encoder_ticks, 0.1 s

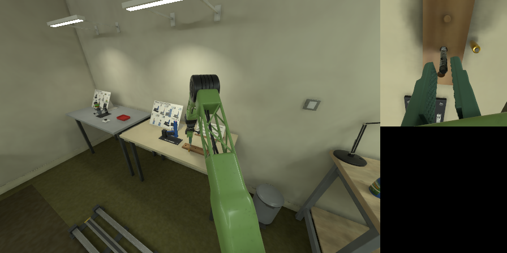R joints 4 48 91 0 41 108, 937 -56 68, 0 0 -100, -93 37 0, 20. Torso joints 633. Base. Head -14 29. Camera 28 173 761, 85 -21 -49, -24 -97 0
2090,2588,3087,2048,2514,3280,20,633,0,0,2048,1889,2381

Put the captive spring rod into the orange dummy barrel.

2090,2588,3087,2048,2514,3280,0,633,0,0,2048,1890,2381
